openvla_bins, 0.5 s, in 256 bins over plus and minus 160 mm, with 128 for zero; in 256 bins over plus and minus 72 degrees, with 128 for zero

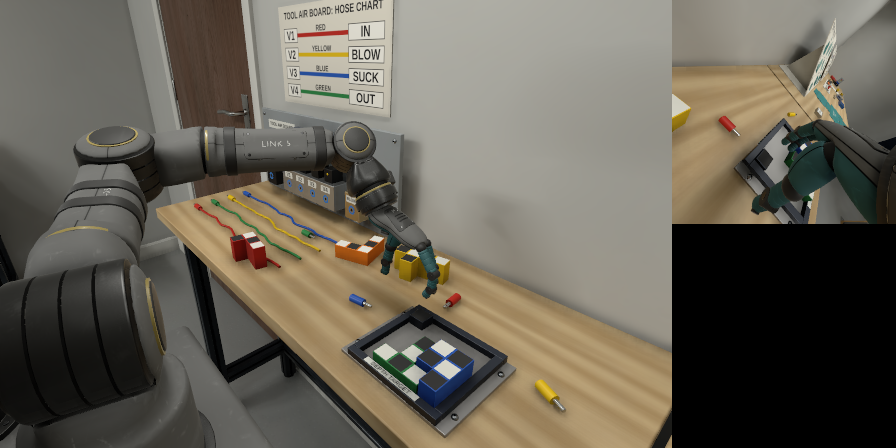R 109 83 604, 2 91 41, 69 28 -67, 72, tips 12 -3 105, 18 82 105, 4 82 105. Base. Camera 407, -3 -91 -42

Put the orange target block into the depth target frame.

109 86 221 128 114 121 227 128 128 128 128 128 128 128 128 128 128 128 128
